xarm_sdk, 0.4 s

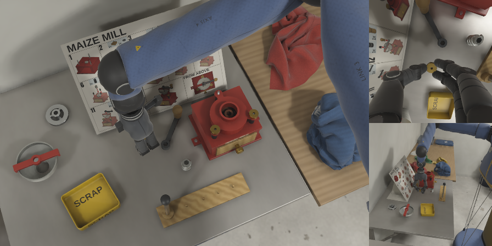R 700 -40 78, -1 -1 -100, -100 -8 1, 13, tips 0 -19 176, 15 17 178, -15 15 176. Base. Camera 249 67 1213, 35 -19 -92, -50 -86 -1
arm.set_servo_cartesian([700.0, -39.6, 78.1, 179.4, -0.3, -85.4])
arm.set_gripper_position(72)
arm.move_thumb(0.0, -19.2, 176.1)
arm.move_index(15.2, 17.4, 177.8)
arm.move_middle(-15.2, 15.2, 176.2)
base.move(0.0, 0.0, 0.0)

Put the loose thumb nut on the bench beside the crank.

arm.set_servo_cartesian([700.1, -23.1, 31.1, 180.0, -0.1, -94.9])
arm.set_gripper_position(0)
arm.move_thumb(0.0, -8.5, 172.1)
arm.move_index(15.2, 7.6, 174.0)
arm.move_middle(-15.2, 8.8, 173.7)
